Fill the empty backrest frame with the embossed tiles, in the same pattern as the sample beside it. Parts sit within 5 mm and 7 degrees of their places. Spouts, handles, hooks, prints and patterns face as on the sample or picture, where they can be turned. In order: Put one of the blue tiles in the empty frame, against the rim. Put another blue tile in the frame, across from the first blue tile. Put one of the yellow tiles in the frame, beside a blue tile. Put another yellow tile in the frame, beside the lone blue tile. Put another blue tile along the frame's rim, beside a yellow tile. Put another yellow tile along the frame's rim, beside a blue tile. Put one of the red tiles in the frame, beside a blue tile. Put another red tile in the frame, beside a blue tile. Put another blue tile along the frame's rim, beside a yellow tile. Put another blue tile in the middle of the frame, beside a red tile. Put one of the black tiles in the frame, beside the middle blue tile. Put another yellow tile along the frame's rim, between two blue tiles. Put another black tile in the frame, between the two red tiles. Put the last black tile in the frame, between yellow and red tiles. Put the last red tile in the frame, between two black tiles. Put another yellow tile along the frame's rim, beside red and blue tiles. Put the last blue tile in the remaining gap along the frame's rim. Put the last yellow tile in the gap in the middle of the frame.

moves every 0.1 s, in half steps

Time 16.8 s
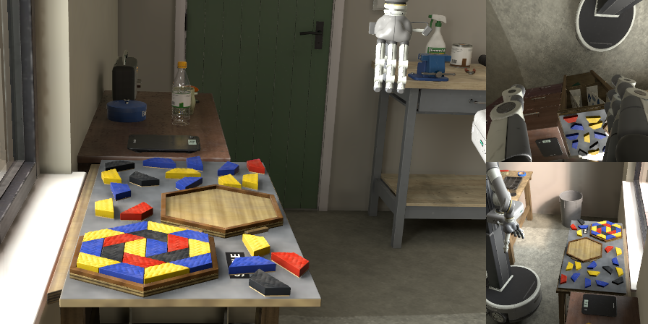C516 R605585764500600500486500401152t500408676i530590678m500590678r470590678e660470696

hold
Ri500503499r500503499
Ri500513494r500513494
Ri500520490r500520490
Ri500527483r500527483
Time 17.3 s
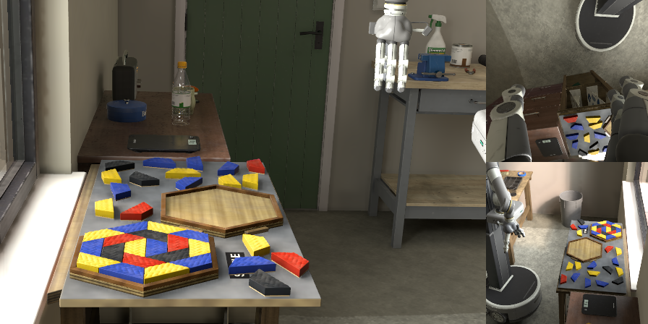C516 R605585764500600500486500401152t500408676i530606671m500590678r470606671e660470696

Ri500521485r500521485
Ri500514489r500514489
Ri500507494r500507494
hold
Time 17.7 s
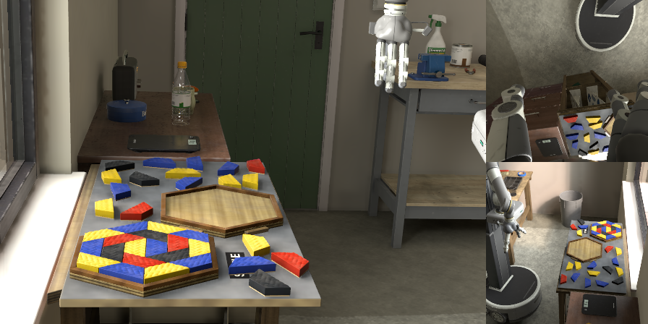C516 R605585764500600500486500401152t500407676i530624658m500590678r470624658e660470696

hold
B500500495
B500500484
B500500468
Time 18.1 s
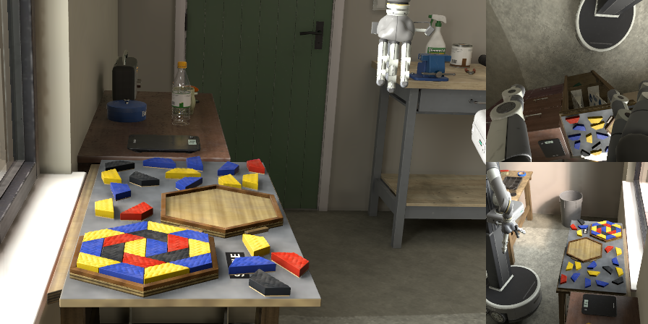C516 R608585766500600500483500402152t500407676i530625657m500590678r470625657e661470697

R502500502 B500500453
R503500503 B500500441
B500500435
B500500432
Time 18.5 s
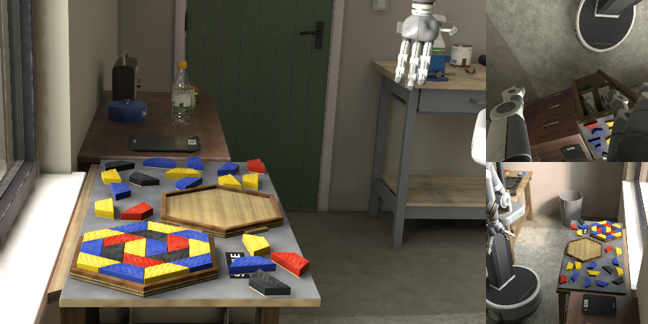C516 R626585776500600500467500405152t500407676i530625657m500590678r470625657e668470699

B500500433
B500500438
B500500447
B500500459
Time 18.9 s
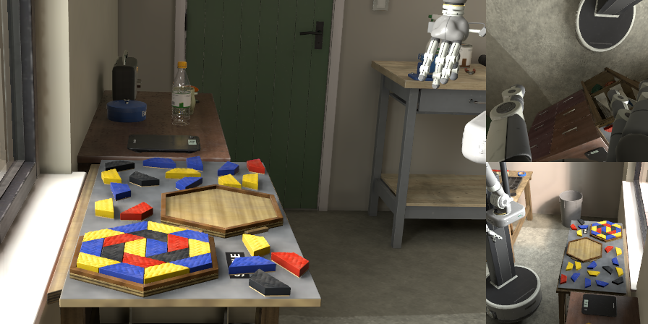C516 R651585785500600500449500414152t500407676i530625657m500590678r470625657e675470701

B500500474
R498500500 B501500489
R496500499 B506500501
B517500507
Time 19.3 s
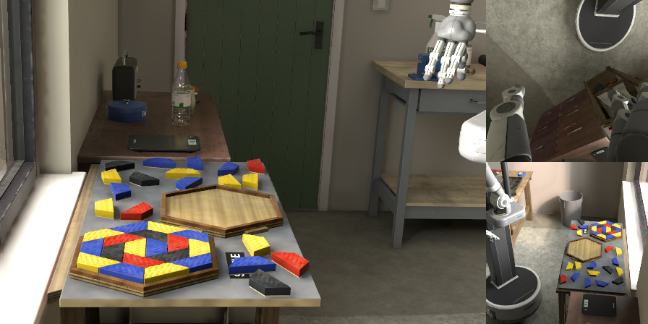C516 R653585786500600500446500416152t500407676i530625657m500590678r470625657e676470701

B529500511
B540501514
B549501518
B556501519
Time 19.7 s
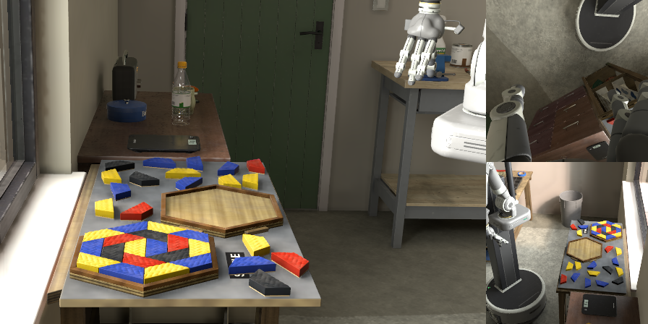C516 R631585795500600500450500413152t500407676i530625657m500590678r470625657e660470710

B560501520
R498500500 B563501521
B563501521
B560501521
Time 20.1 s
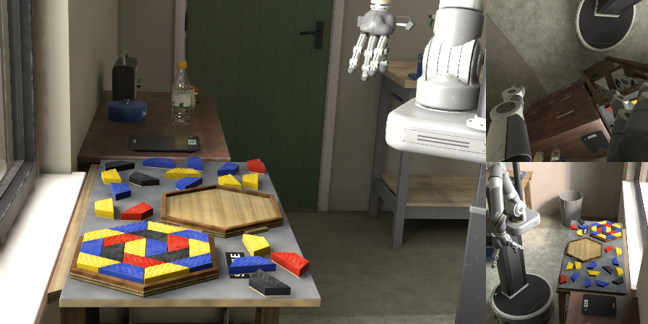C516 R602585804500600500455500411152t500407676i530625657m500590678r470625657e634470723

B556501520
B549501517
B540501514
B529501509
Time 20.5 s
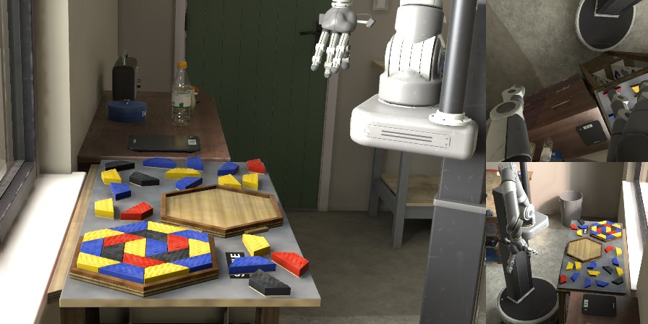C516 R575586811500600500460500408152t500407676i530625657m500590678r470625657e612470732

B519500505
hold
hold
hold
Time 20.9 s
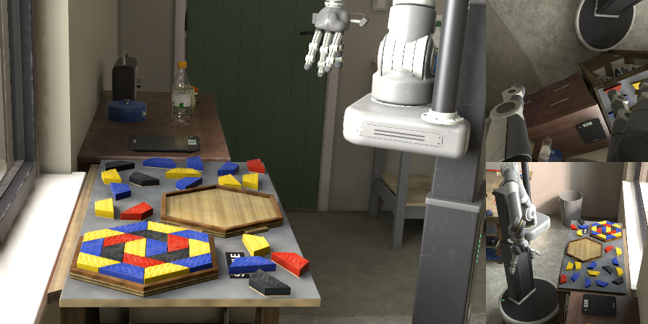C516 R570585813500600500461500408152t500407676i530625657m500590678r470625657e607470733

hold
hold
R500500500
hold
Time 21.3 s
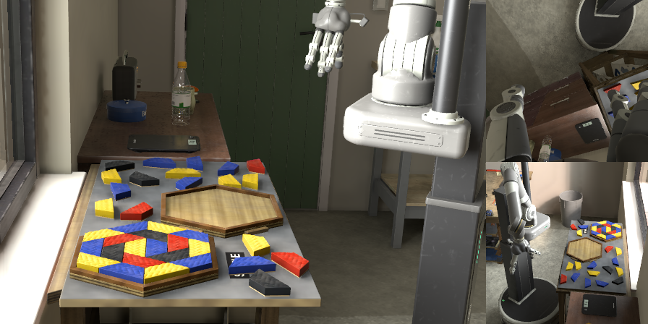C516 R570585813500600500461500408152t500407676i530625657m500590678r470625657e607470733

hold
hold
R493504494500504500500t500505500m500495500
R487508487500508500500t500512500m500488500
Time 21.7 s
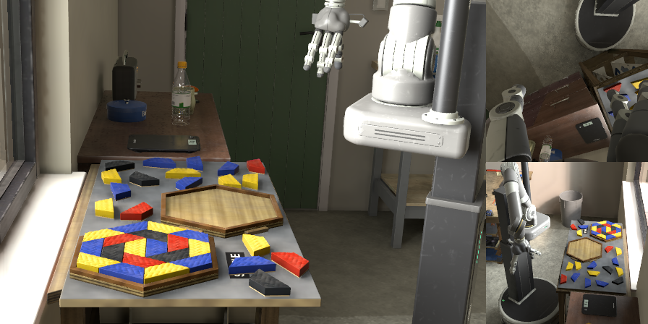C516 R570586812500600500460500408152t500409676i530625657m500589678r470625657e607470733

R472516477500516500500t500511500m500489500
R458524466500524500500t500510499m500490499
R448530458500530500500t500508499m500490499
R443532453500532500500t500507500m500489500
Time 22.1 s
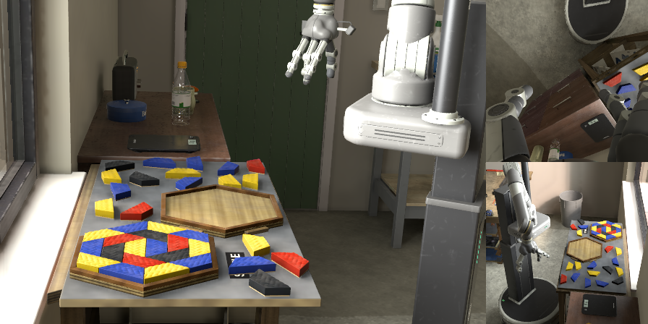C516 R560592804500600500442500418124t500424676i530625657m500571678r470625657e603470733

R441534452500534500500t500506500m500488500
R441534452500534500500t500507500m500488500
R441534452500534502500t500507500m500488500
R441534452500534502500t500508499m500488500
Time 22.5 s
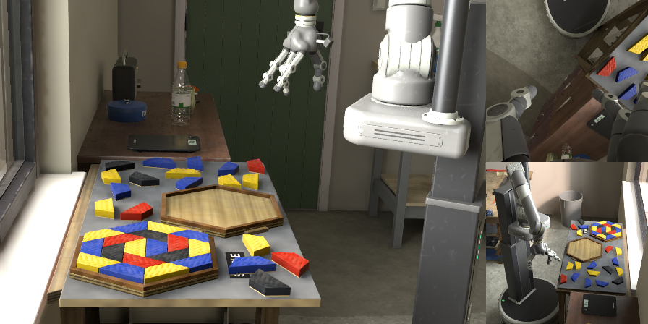C516 R546599794500600500423500437102t500431676i530625657m500557678r470625657e598470734

R441534450500534502500t500508500m500488500
R441534450500534500500t500509500m500488495
R441534452500534500500t500509500m500488489
R439534452500534502500t500510499m500487483
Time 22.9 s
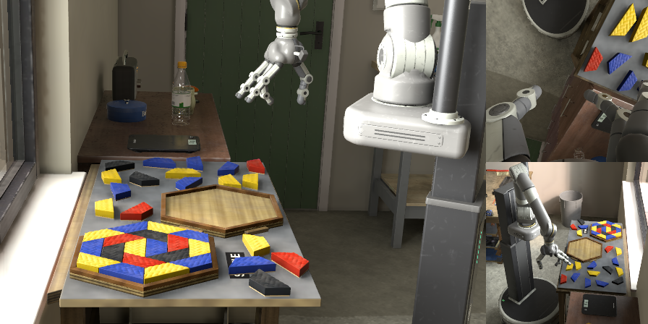C516 R533607783501600500409501459076t500441676i530625657m500540670r470625657e591472736

R439534452500534502500t500510499m500490487
R441534450500534500500t500510499m500497493
R441534452502534500500t500512492m500498498
R441534452502534502500t500512488e458516513
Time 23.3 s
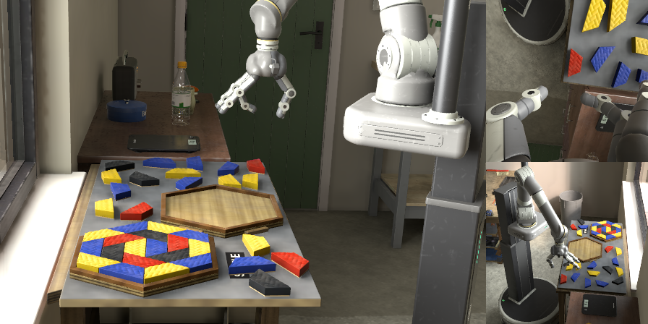C516 R520615772501600500401501485055t500455672i530625657m500533660r470625657e582475739

R448530456500532502500t500512484
R455524463500526502500t500510492i500499501m500496499r500499501
R467518474500518502500t500507501i500495504m500487495r500495504
R481510484500512500500t500497503i500501500m500500501r500501500
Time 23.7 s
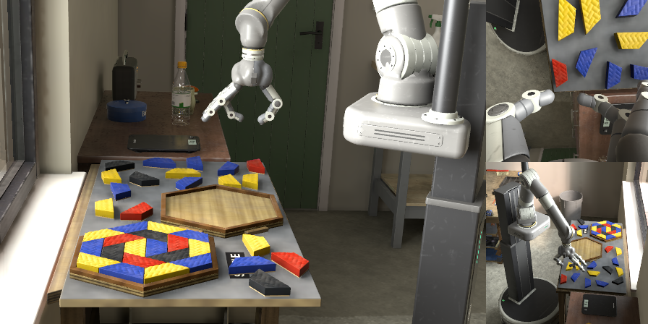C516 R511620765500600500400500503035t500466662i530622659m500525657r470622659e574478741

R493504492t500499497m500504502
Rt500500495
R500500500
Rt500501499
hold
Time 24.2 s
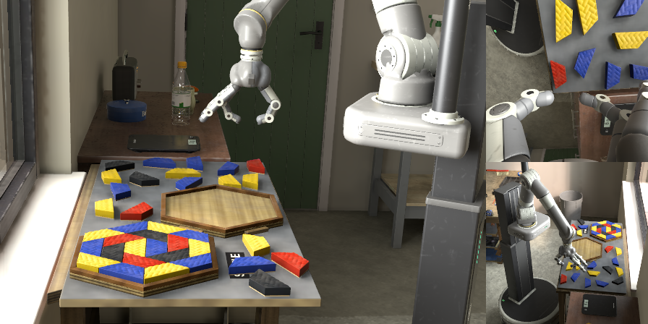C516 R510620765501600500400501504042t500466658i530625657m500531660r470625657e573478741

R497506497500502502500
R492516492500504502500
R485532486500510502500
R475544482502514502500
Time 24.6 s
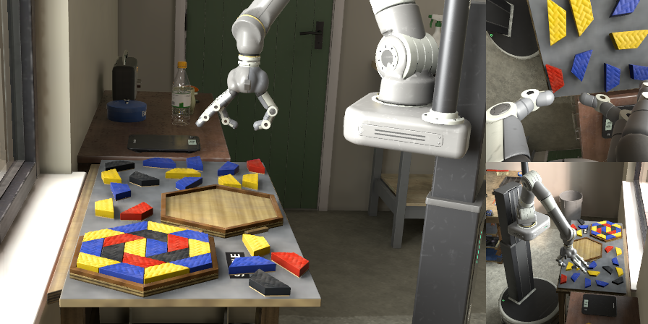C516 R508624763499600500400499508042t500466658i530625657m500531660r470625657e570480742

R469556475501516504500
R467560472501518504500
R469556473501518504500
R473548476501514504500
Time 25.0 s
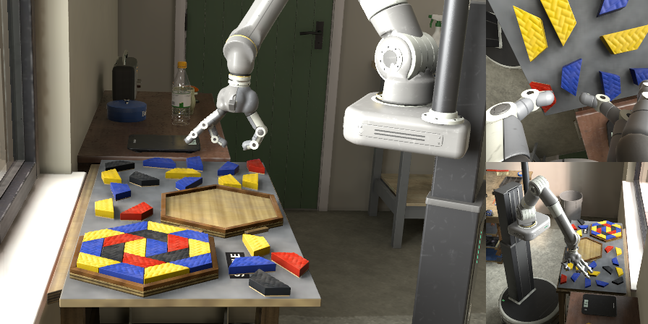C516 R500638757497600500403497523042t500466658i530625657m500531660r470625657e558486744

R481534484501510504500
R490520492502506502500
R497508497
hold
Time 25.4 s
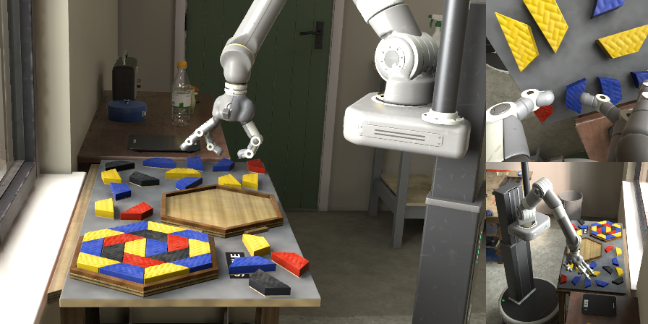C516 R498642755496600501404495526042t500466658i530625657m500531660r470625657e553489743

R500500500500500502500
hold
hold
R495500511500502500500
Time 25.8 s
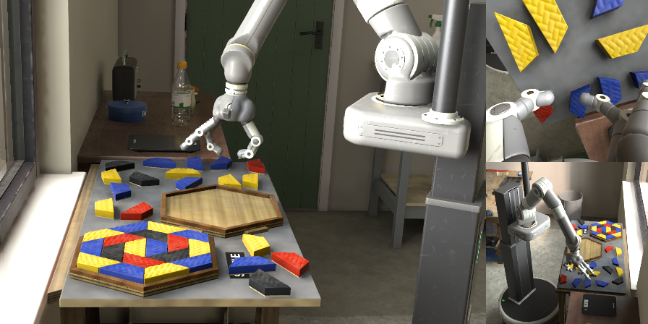C516 R498642755495600501404495527042t500466658i530625657m500531660r470625657e553489743

R490500525
R482498543500504500500
R478498554500506500500
R481498549500506500500
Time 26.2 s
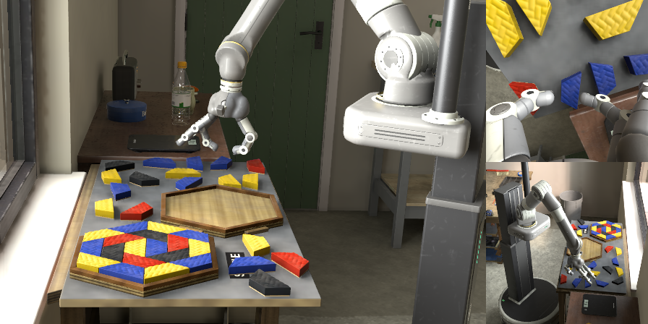C516 R494642765495600501405495530042t500466658i530625657m500531660r470625657e553492747

R489500532
R495500515
R497500503
hold
hold
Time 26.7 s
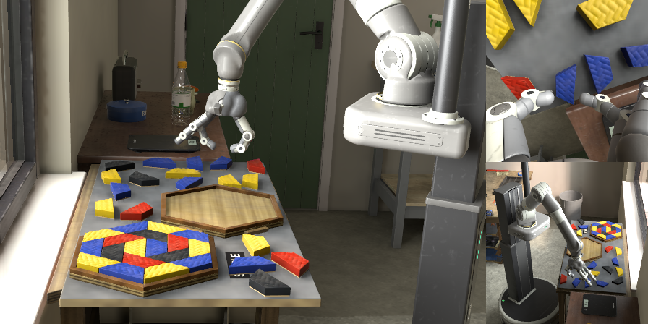C516 R493642768495600501405495531042t500466658i530625657m500531660r470625657e553494750

R500516500
R500532500500498500500
R500536500
R500532500t500506500m500496500
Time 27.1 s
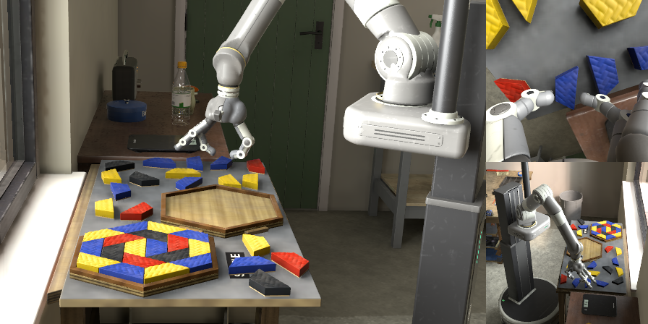C516 R493646768495600501405495530042t500466658i530625657m500531660r470625657e550497751

R500522500m500495500
R500510500t500506500m500495500
Rt500499500m500499500
Rt500500499i500497503m500498499r500497503
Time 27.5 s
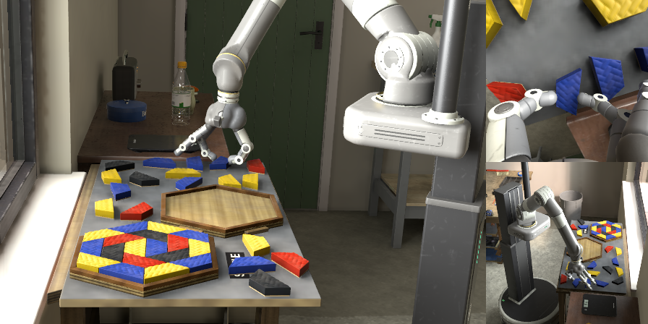C516 R493650768495600501405495530034t500471658i530625657m500528660r470625657e549499752

R500502500i500494505r500494505
Ri500493506m500497499r500493506
R500500500t500501500i500494505r500494505
R500498500i500494504r500494504
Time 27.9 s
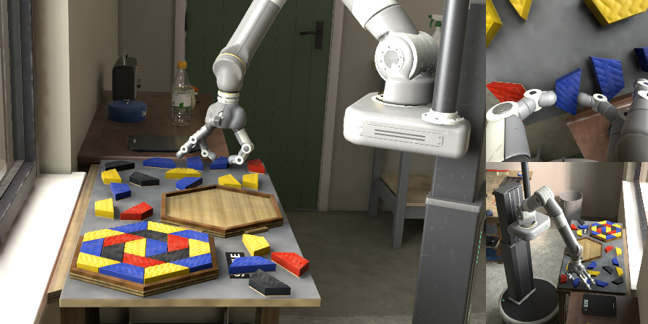C516 R493650768495600501405495530033t500470658i530618662m500527660r470618662e549499752

R500496500
R500490500i500497502r500497502
R500482498
R499472494500502500500
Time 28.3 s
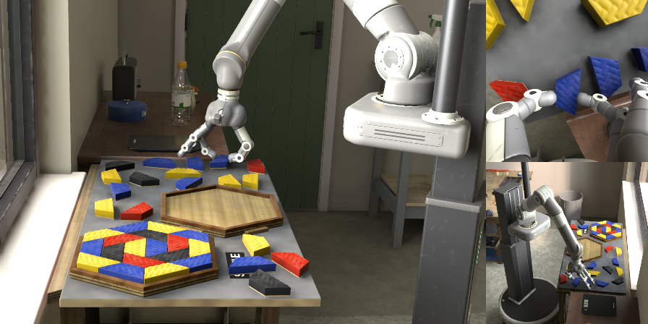C516 R493648768495600501405495530033t500470658i530614665m500527660r470614665e550497751

R499464485500504500500
R497460467500508500500
R493462447500514500500e506470462
R490470426500520498500e496472452
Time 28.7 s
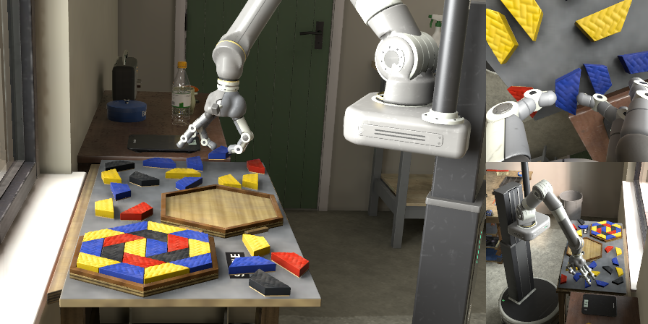C516 R492641763495600502406494535033t500470658i530613666m500527660r470613666e552491745

R489480412500522498500
R488490405500524500500
R488496405500524500500
R488500405498524500500
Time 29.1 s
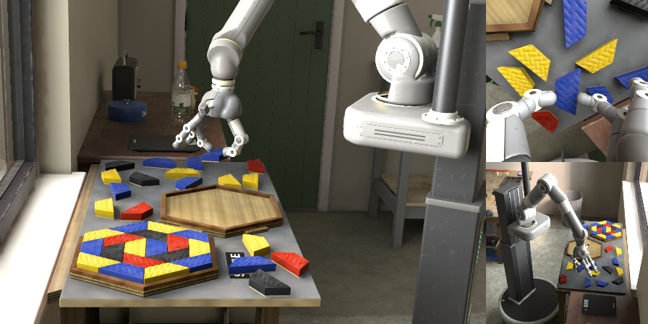C516 R489637741496600503415495553033t500470658i530613666m500527660r470613666e548487731

R488500407498524500500
R488500405500524500500
R488500405500524500500
R489502403500524500500
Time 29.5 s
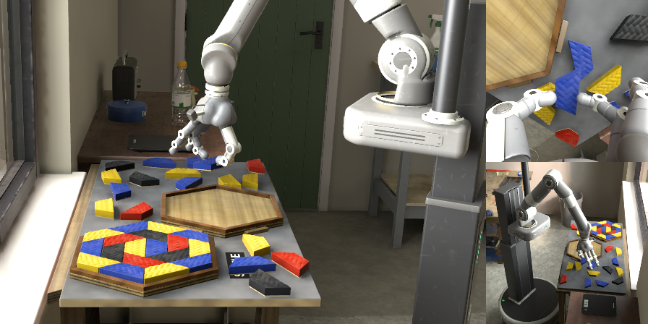C516 R487637720496600504427495568033t500470658i530613666m500527660r470613666e543485717

R490506408500524500500
R490510416500522500500
R491512428500518500500
R492510451500512500500
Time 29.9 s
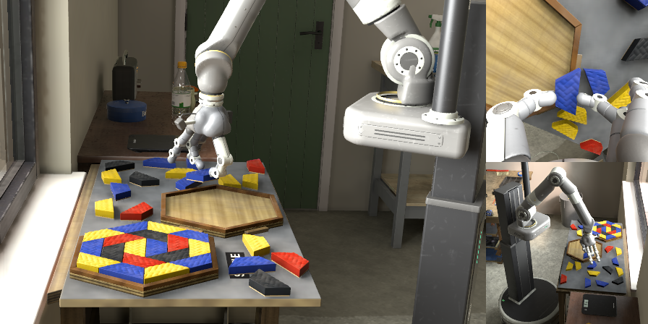C516 R484639701497600505439495579033t500470658i530613666m500527660r470613666e539487704

R496506471498508502500
R499504487
R501502496500500500500
R500500500
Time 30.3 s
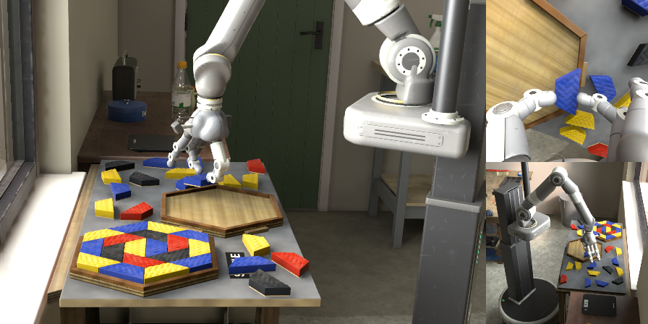C516 R484640697497600504442495581033t500470658i530613666m500527660r470613666e538488702

hold
hold
hold
R502506500
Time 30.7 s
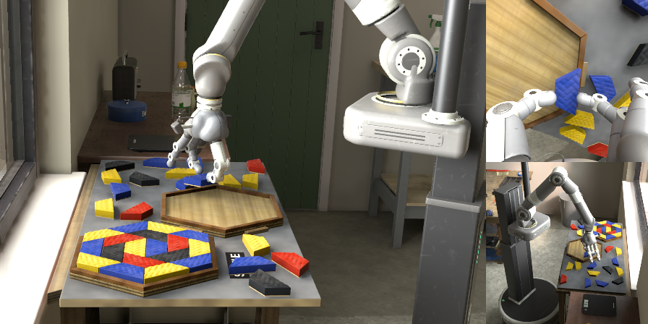C516 R484640697497600504442495581033t500470658i530613666m500527660r470613666e538488702

R502514498
R502518500
R500518500
R500518502
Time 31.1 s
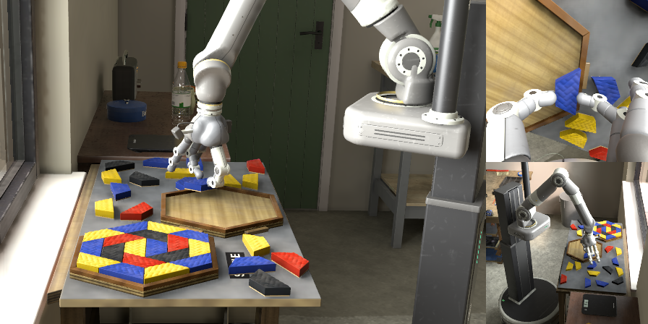C516 R484644697497600504442495581033t500470658i530613666m500527660r470613666e536490701

R500520502
R500516502t500501500m500499500
R500508502t500499500m500501500
Rt500497500m500502500
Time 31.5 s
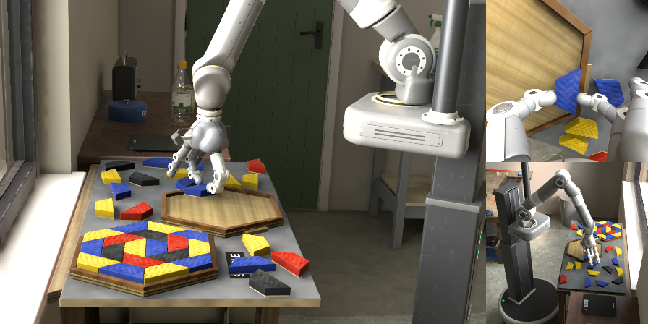C516 R484647698497600504442495581033t500470658i530613666m500527660r470613666e533492701

Rt500496500m500504500
Ri500503498m500504500r500503498
Ri500507495m500503500r500507495
Ri500508494r500508494
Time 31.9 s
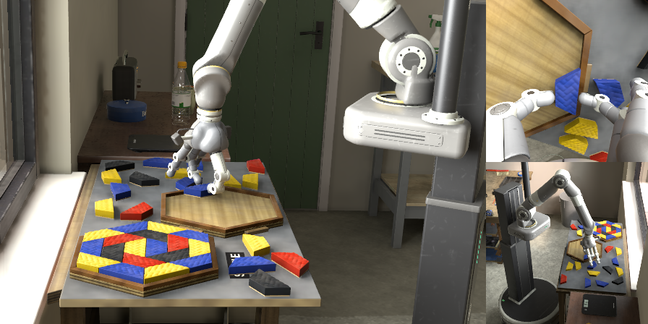C516 R484647698497600504442495581041t500466658i530616664m500531660r470616664e533492701

R500492502i500507494r500507494
R497482503i500505496r500505496
R491472514500506500500
R483466531500512500500
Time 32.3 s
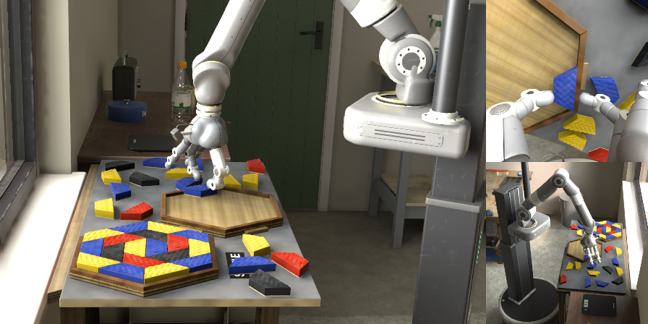C516 R483644699497600505443495582042t500466658i530624657m500531660r470624657e535490702

R471470555500518500500e509494535
R461478575500526500500
R454490586500530500500
R451498592500532500500
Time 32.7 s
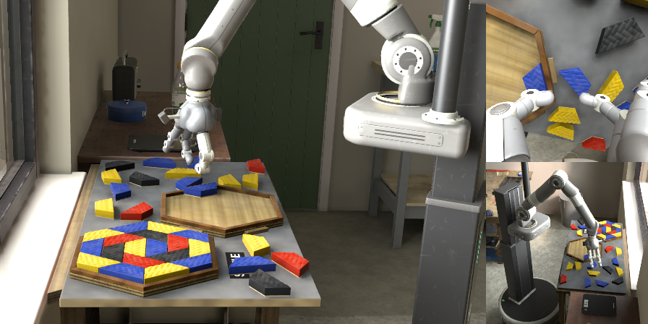C516 R476639712498600505457494590042t500466658i530624657m500531660r470624657e536490710

R451500594500532500500
R452500596500532500500
R451500594500532500500
R451500594502532500500
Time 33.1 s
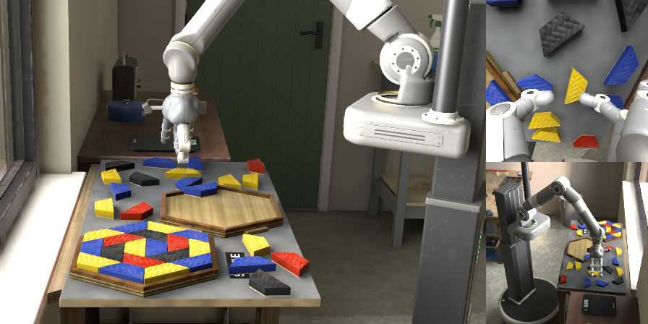C516 R464639735500600505483495598042t500466658i530624657m500531660r470624657e530497718

R451502594502532502500
R451506592500530502500
R457510585500528500500
R462512571502524500500
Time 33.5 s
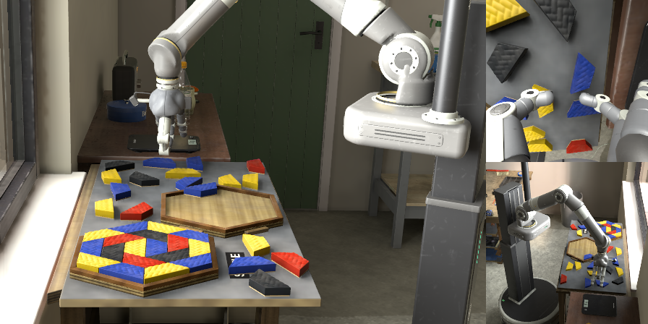C516 R454640756501600505507495600042t500466658i530624657m500531660r470624657e525508726

R473510549502518502500
R484506527502510502500
R495504513
hold
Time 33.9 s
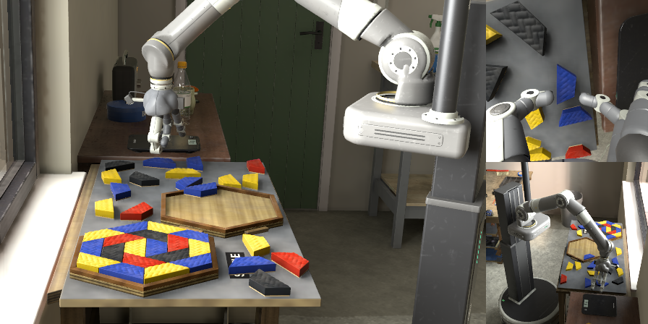C516 R450642763501600505516495599042t500466658i530624657m500531660r470624657e522513729

R500500500500500500500
hold
hold
R502516502
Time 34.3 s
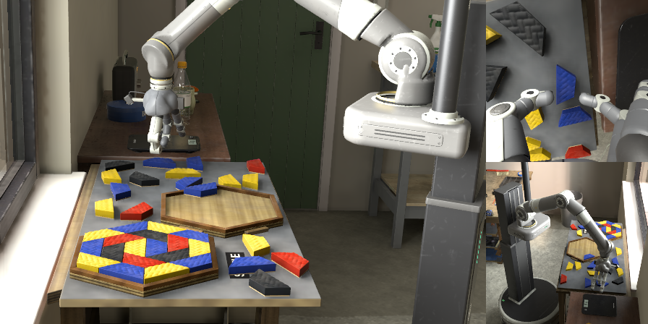C516 R450642763501600505516495599042t500466658i530624657m500531660r470624657e522514729

R503530505
R501536504
R500532502t500506500m500496500
R502522500m500495500
